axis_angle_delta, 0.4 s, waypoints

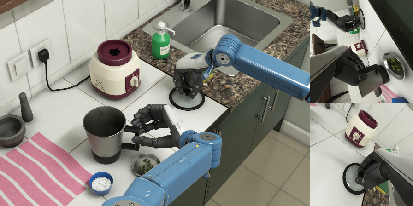R 905 -439 39, -1 0 -100, 100 1 -1, 20, tips 22 45 177, 30 86 178, 6 86 178, -18 77 173, -40 79 155. L 853 -105 121, 79 45 -41, -49 87 1, 18, tips 22 -48 176, 30 -87 178, 6 -86 178, -18 -82 173, -39 -85 155. Camera 219 624 1226, 44 -56 -71, -77 -64 3

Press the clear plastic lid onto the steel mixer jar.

right position: 0.2 1.0 4.9; rotation: -0.20 -0.98 -0.02 0.4; gripper: 0.3; thumb: 0.0 1.0 -0.3; index: -0.1 -0.5 -0.1; middle: 0.0 -0.3 -0.1; ring: 0.0 0.3 0.0; little: 0.1 0.4 0.0
left position: 0.1 0.0 0.0; rotation: -0.13 -0.26 0.96 0.1; gripper: 0.3; thumb: 0.1 -0.8 -0.2; index: 0.0 0.4 -0.1; middle: 0.0 0.4 -0.2; ring: 0.0 0.0 0.0; little: 0.0 0.0 0.0
